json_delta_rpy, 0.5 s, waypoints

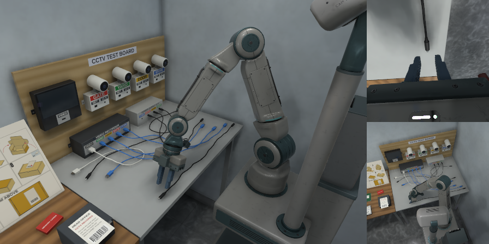R 350 277 66, -1 38 -92, -100 -4 -1, 28. Base. Camera -84 785 717, 49 -71 -51, -81 -59 3

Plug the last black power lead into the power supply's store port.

{"arm": {"position": {"x": 0.0, "y": 0.0, "z": -25.0}, "rotation": {"roll": 5.6, "pitch": 0.6, "yaw": -0.2}, "grip": 0.21}, "base": {"forward": -0.2, "left": 0.0, "turn_left": 0.0}}
